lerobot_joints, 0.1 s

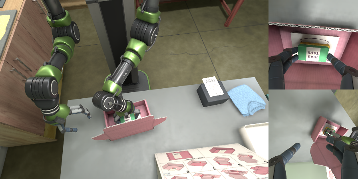R joints 2 -2 111 -7 -83 -122, 503 -191 180, 8 44 -89, -59 75 31, 70, tips 0 -44 145, 12 43 146, -12 43 147. L joints -37 16 68 -33 -107 -46, 477 8 49, 12 1 -99, -13 99 0, 74, tips 0 45 145, 12 -46 146, -12 -46 146. Torso joints 757. Base. Camera 708 51 819, -46 1 -89, 12 99 -5
{"right_j1.pos": 2.4, "right_j2.pos": -1.7, "right_j3.pos": 111.5, "right_j4.pos": -7.3, "right_j5.pos": -82.9, "right_j6.pos": -121.7, "right_grip.pos": 55, "right_thumb_x.pos": 0.0, "right_thumb_y.pos": -44.0, "right_thumb_z.pos": 145.4, "right_index_x.pos": 11.5, "right_index_y.pos": 42.8, "right_index_z.pos": 146.4, "right_middle_x.pos": -11.5, "right_middle_y.pos": 42.8, "right_middle_z.pos": 146.6, "left_j1.pos": -37.2, "left_j2.pos": 15.5, "left_j3.pos": 67.9, "left_j4.pos": -33.3, "left_j5.pos": -106.9, "left_j6.pos": -46.0, "left_grip.pos": 59, "left_thumb_x.pos": 0.0, "left_thumb_y.pos": 44.6, "left_thumb_z.pos": 145.1, "left_index_x.pos": 11.5, "left_index_y.pos": -46.4, "left_index_z.pos": 146.4, "left_middle_x.pos": -11.5, "left_middle_y.pos": -46.3, "left_middle_z.pos": 146.4, "t1.pos": 757.1, "forward.pos": 0.0, "left.pos": 0.0, "turn_left.pos": 0.0}

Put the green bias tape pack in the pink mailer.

{"right_j1.pos": 2.4, "right_j2.pos": -1.7, "right_j3.pos": 111.5, "right_j4.pos": -7.3, "right_j5.pos": -82.9, "right_j6.pos": -121.7, "right_grip.pos": 56, "right_thumb_x.pos": 0.0, "right_thumb_y.pos": -44.4, "right_thumb_z.pos": 145.5, "right_index_x.pos": 11.5, "right_index_y.pos": 43.2, "right_index_z.pos": 146.5, "right_middle_x.pos": -11.5, "right_middle_y.pos": 42.8, "right_middle_z.pos": 146.5, "left_j1.pos": -37.0, "left_j2.pos": 15.5, "left_j3.pos": 68.1, "left_j4.pos": -33.4, "left_j5.pos": -107.0, "left_j6.pos": -46.2, "left_grip.pos": 47, "left_thumb_x.pos": 0.0, "left_thumb_y.pos": 36.0, "left_thumb_z.pos": 144.8, "left_index_x.pos": 11.5, "left_index_y.pos": -38.9, "left_index_z.pos": 146.1, "left_middle_x.pos": -11.5, "left_middle_y.pos": -38.8, "left_middle_z.pos": 146.1, "t1.pos": 757.1, "forward.pos": 0.0, "left.pos": 0.0, "turn_left.pos": 0.0}
